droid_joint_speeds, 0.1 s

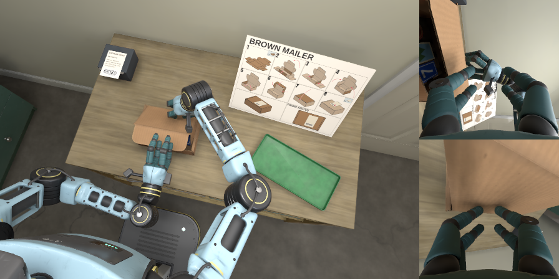R joints 62 25 -67 73 75 -74 -68, 565 -65 944, 8 34 -94, -33 89 30, 18, tips 18 -17 132, 19 17 131, -19 17 131, -19 -17 131. L joints 32 6 -92 105 -56 -99 -97, 419 -60 1039, 100 4 -5, 5 0 100, 46, tips 19 31 131, 19 -31 131, -19 -31 131, -19 31 131. Torso joints 784. Base. Camera 238 -248 1840, 27 6 -96, 22 -97 0

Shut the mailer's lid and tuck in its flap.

[0.00, 0.01, 0.00, 0.01, 0.00, 0.00, 0.00, 0.81, 0.000, 0.000, 0.000, 0.000, 0.000, 0.000, 0.000, 0.000, 0.000, 0.000, 0.000, 0.000, -0.06, 0.06, -0.03, -0.14, 0.00, 0.13, 0.19, 0.59, 0.000, 0.000, 0.000, 0.000, 0.000, 0.000, 0.000, 0.000, 0.000, 0.000, 0.000, 0.000, 0.000, 0.000, 0.000, 0.00]
